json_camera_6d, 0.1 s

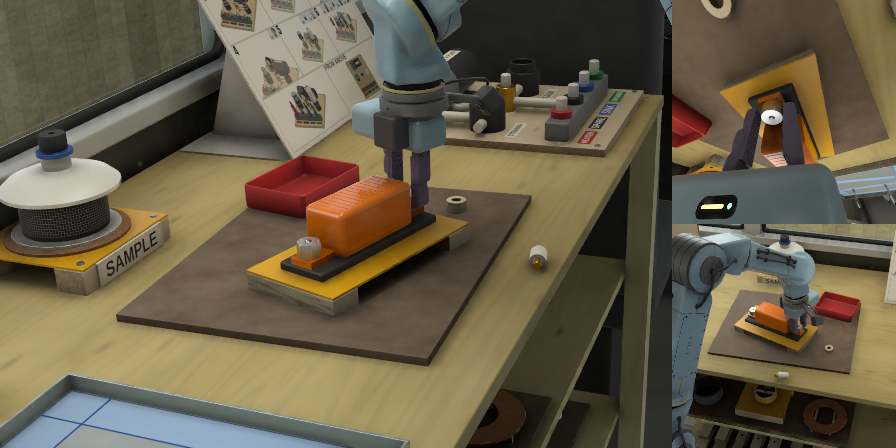R 84 -33 1142, 5 92 38, 64 26 -72, 27. Camera 1331, -6 -92 -38
{"arm": {"position": [0.084, -0.033, 1.142], "rotation": [0.768, -0.283, 0.574, 0.638, 0.265, -0.723], "gripper": 0.027}}

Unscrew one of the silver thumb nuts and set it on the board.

{"arm": {"position": [0.081, -0.032, 1.140], "rotation": [0.934, -0.185, 0.306, 0.353, 0.344, -0.870], "gripper": 0.027}}
